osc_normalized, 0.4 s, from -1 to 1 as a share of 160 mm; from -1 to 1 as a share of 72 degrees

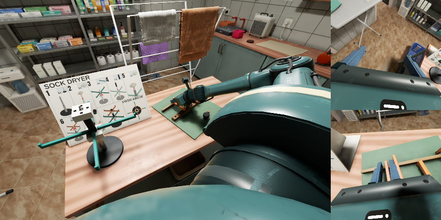R 494 -511 57, 76 -2 -65, -1 -100 1, 19. L 375 444 327, 76 14 -63, 18 -98 0, 110. Base. Head -43 44. Camera 89 -57 554, 53 -50 -69, -69 -73 0

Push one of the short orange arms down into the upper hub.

[0.037, -0.003, -0.063, 0.000, 0.000, 0.000, 0.65, 0.000, 0.000, 0.000, 0.000, 0.000, 0.000, -1.00, 0.000, 0.000, 0.000, 0.000, 0.000]
